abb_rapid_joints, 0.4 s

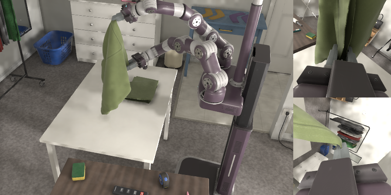R joints -38 48 -13 42 -43 55 -69, 653 108 664, 89 -1 -45, 41 44 80, 3. L joints -34 36 52 40 98 -74 -53, 608 73 348, 65 71 -28, 74 -67 1, 26. Torso joints 810. Base. Camera 26 1530 1264, 23 -77 -59, -95 -31 3
T_ROB_R: MoveAbsJ [-37.5,48.0,-13.4,42.1,-42.9,54.6,-68.6], vmax, fine, tool0;
T_ROB_R: g_MoveTo 3.1;
T_ROB_L: MoveAbsJ [-34.4,35.8,52.2,40.4,97.8,-74.0,-52.8], vmax, fine, tool0;
T_ROB_L: g_MoveTo 26.5;
Set_torso [809.6];
Set_base [0.0,0.0,0.0];

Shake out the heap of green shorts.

T_ROB_R: MoveAbsJ [-37.6,47.9,-13.4,42.3,-43.1,54.5,-68.3], vmax, fine, tool0;
T_ROB_R: g_MoveTo 0.2;
T_ROB_L: g_MoveTo 18.4;
